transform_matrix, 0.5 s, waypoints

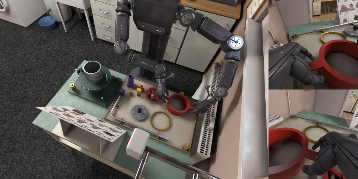R 446 261 55, 3 54 -84, 100 -4 1, 30, tips 13 10 104, 13 69 105, 5 37 62, -8 34 56, -18 33 50. L 450 436 56, -2 -59 -81, -100 3 0, 30, tips 13 -10 105, 13 -69 105, 5 -37 63, -8 -34 55, -18 -33 50. Base. Camera 1046 237 981, -52 -18 -83, -38 92 4
right matrix: 0.030 0.999 0.026 0.446 0.839 -0.040 0.542 0.261 0.543 0.005 -0.840 0.055; gripper: 0.030; thumb: 0.013 0.010 0.104; index: 0.013 0.069 0.105; middle: 0.005 0.037 0.062; ring: -0.008 0.034 0.056; little: -0.018 0.033 0.050
left matrix: -0.022 -1.000 -0.019 0.450 -0.808 0.030 -0.589 0.436 0.589 0.003 -0.808 0.056; gripper: 0.030; thumb: 0.013 -0.010 0.105; index: 0.013 -0.069 0.105; middle: 0.005 -0.037 0.063; ring: -0.008 -0.034 0.055; little: -0.018 -0.033 0.050
base: 0.000 0.000 0.000

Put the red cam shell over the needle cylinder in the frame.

right matrix: 0.030 0.999 0.026 0.446 0.839 -0.039 0.543 0.261 0.543 0.006 -0.840 0.055; gripper: 0.027; thumb: 0.013 0.013 0.104; index: 0.013 0.066 0.105; ring: -0.008 0.034 0.055
left matrix: -0.022 -1.000 -0.019 0.451 -0.808 0.029 -0.589 0.435 0.589 0.003 -0.808 0.057; gripper: 0.026; thumb: 0.013 -0.014 0.105; index: 0.013 -0.066 0.105; ring: -0.008 -0.034 0.056
